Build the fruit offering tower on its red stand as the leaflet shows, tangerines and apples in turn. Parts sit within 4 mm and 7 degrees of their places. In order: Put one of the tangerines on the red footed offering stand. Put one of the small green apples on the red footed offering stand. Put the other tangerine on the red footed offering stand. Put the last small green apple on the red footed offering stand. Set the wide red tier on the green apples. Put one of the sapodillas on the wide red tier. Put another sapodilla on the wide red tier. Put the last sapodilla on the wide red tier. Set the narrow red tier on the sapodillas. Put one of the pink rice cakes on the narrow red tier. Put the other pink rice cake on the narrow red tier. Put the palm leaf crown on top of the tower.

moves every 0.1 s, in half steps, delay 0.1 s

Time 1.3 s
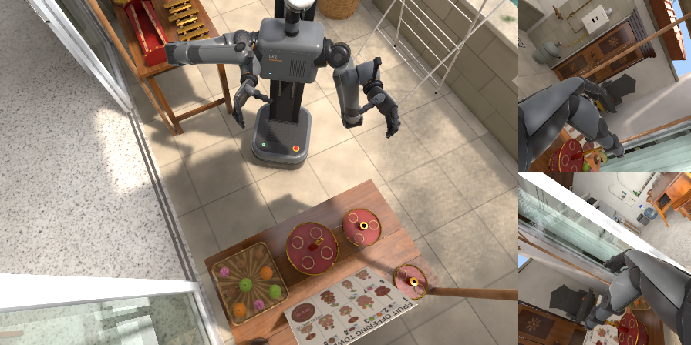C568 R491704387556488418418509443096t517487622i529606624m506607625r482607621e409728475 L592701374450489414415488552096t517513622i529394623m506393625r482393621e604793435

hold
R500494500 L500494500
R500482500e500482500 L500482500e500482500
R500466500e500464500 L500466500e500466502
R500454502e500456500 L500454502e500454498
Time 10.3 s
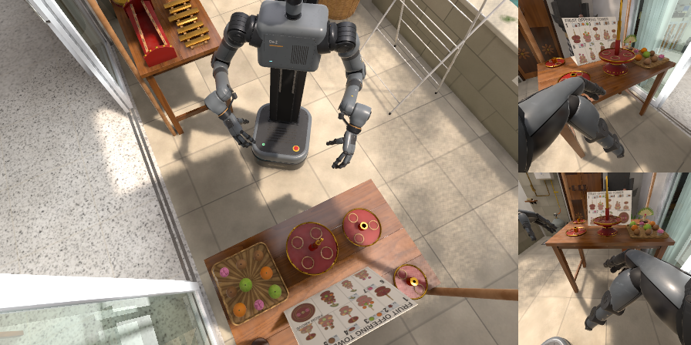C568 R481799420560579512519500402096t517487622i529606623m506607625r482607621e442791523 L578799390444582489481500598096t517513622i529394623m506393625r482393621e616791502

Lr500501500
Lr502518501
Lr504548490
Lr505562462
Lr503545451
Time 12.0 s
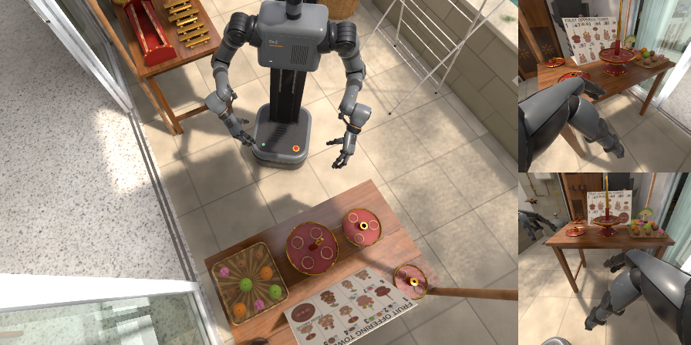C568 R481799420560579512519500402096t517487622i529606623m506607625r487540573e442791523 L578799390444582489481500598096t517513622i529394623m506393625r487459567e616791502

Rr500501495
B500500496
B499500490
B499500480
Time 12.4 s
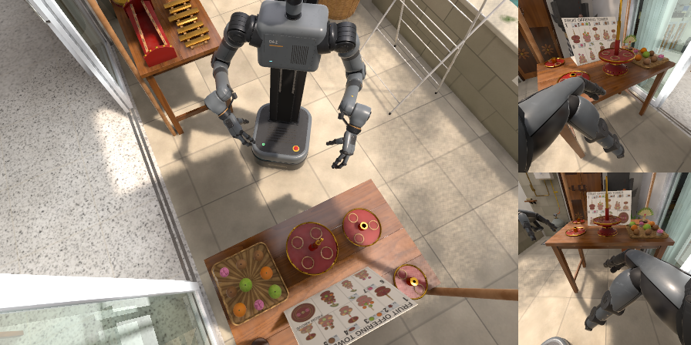C568 R480799420560579512519500402096t517487622i529606623m506607625r487541567e442791523 L577799389443582489481500598096t517513622i529394623m506393625r487459567e616791502

B498500472
R498500500 L498500500 B497500464
B497500458
R498498502 L498498500 B497500451
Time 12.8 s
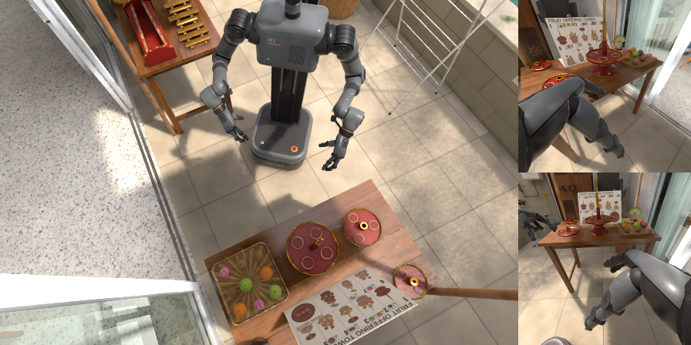C568 R472799426561579506510500400096t517487622i529606623m506607625r487541567e443791531 L566799387443582495490500600096t517513622i529394623m506393625r487459567e615791496

B496500445
B496500439
B496500434
B495500429
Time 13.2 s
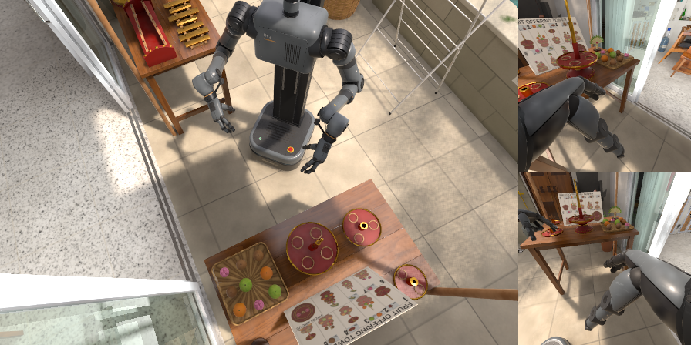C568 R457799440561579495492500400096t517487622i529606623m506607625r487541567e447791547 L543799384443582505508500600096t517513622i529394623m506393625r487459567e611791484

L498500500 B495500425
R500500502 B495500422
B494500420
B494501418
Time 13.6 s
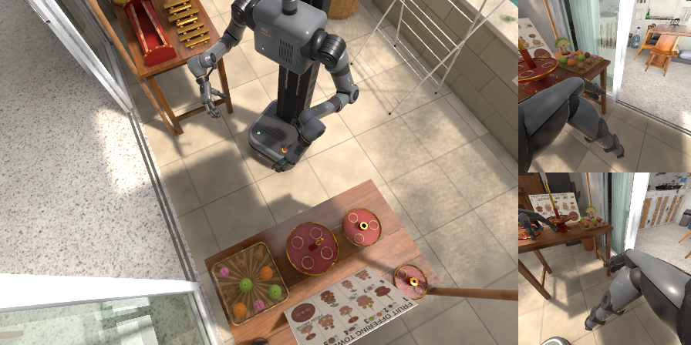C568 R442799461559579481469500405096t517487622i529606623m506607625r487541567e457791567 L512799387445582518530500595096t517513622i529394623m506393625r487459567e602791469

B495501417
B495501418
B494501420
R500500500 B494501421
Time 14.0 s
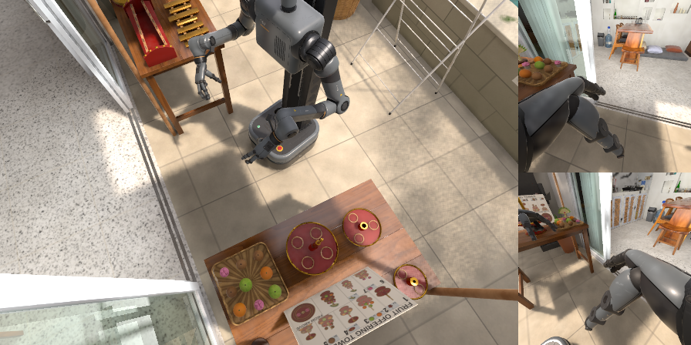C568 R432799488552579467447500415096t517487622i529606623m506607625r487541567e473791586 L482799399451582531553500585096t517513622i529394623m506393625r487459567e589791455

B495500423
B495500428
B495500433
B496500437
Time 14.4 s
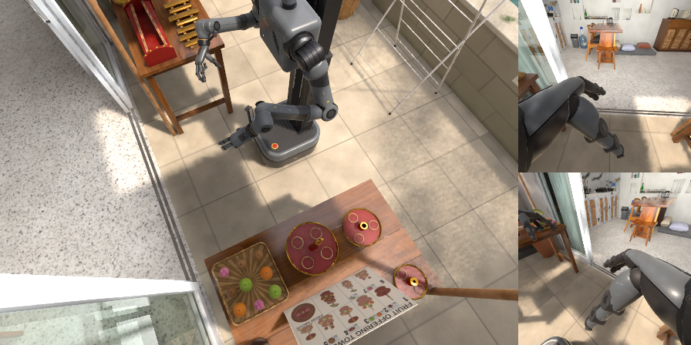C568 R429799513543579456429500430096t517487622i529606623m506607625r487541567e491791600 L457799415460582541571500570096t517513622i529394623m506393625r487459567e574791446

L502500500 B496500442
B496500448
R500500498 B497500455
L502500498 B498500463
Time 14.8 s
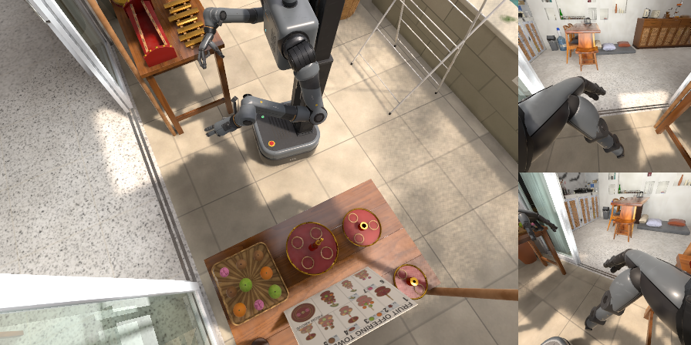C568 R430799533535579449418500443096t517487622i529606623m506607625r487541567e508791608 L441799431468582547582500557096t517513622i529394623m506393625r487459567e561791441

B498500471
L500500498 B498500478
B499500485
R500500498 L502500498
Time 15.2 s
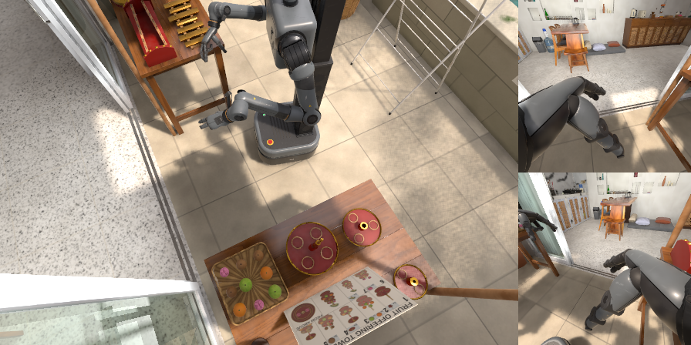C568 R432799542531579447413500450096t517487622i529606623m506607625r487541567e517791611 L435799440472582550587500550096t517513622i529394623m506393625r487459567e554791439

R500500498 B501500502
B503500509
B506500517
B509500524
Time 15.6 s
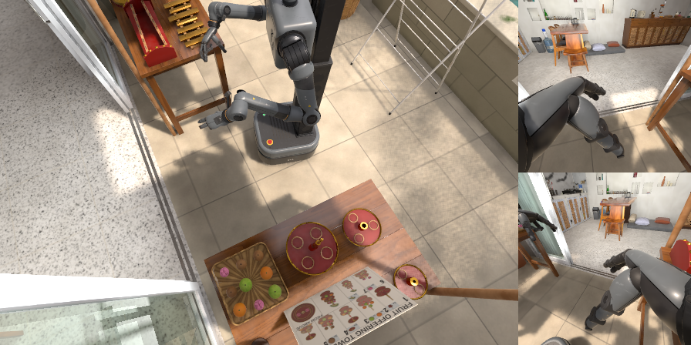C568 R431799541531579447414500450096t517487622i529606623m506607625r487541567e517791611 L435799439471582550586500550096t517513622i529394623m506393625r487459567e553791439

R498500498 B512501530
L500500498 B515501536
B518501542
B520501547
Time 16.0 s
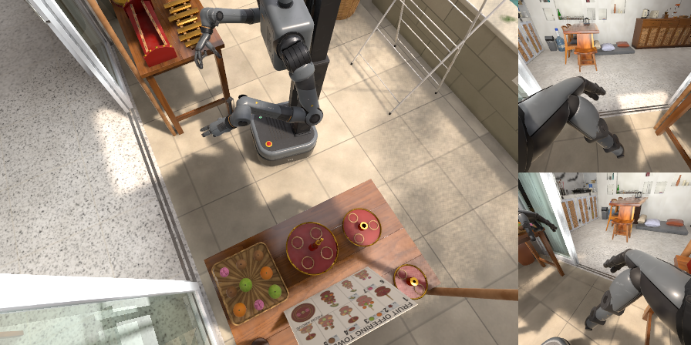C568 R425799529536579450419500441096t517487622i529606623m506607625r487541567e504791607 L438799427466582547581500559096t517513622i529394623m506393625r487459567e556791440

B522501553
R500500498 B524502558
B526502563
B528502566
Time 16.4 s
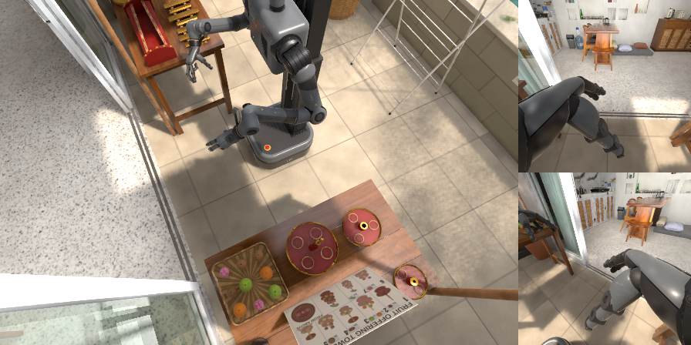C568 R416799506544579457430500428096t517487622i529606623m506607625r487541567e481791598 L447799409459582540570500572096t517513622i529394623m506393625r487459567e560791441

L502500498 B529502568
B530502573
B532503576
B533503579
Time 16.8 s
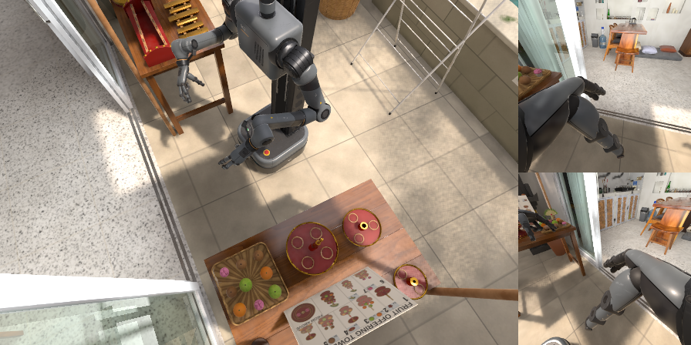C568 R410799476553579468448500415096t517487622i529606623m506607625r487541567e454791580 L461799388451582530552500585096t517513622i529394623m506393625r487459567e565791444

B533503580
B534503580
R502500500 B534503580
B534503580
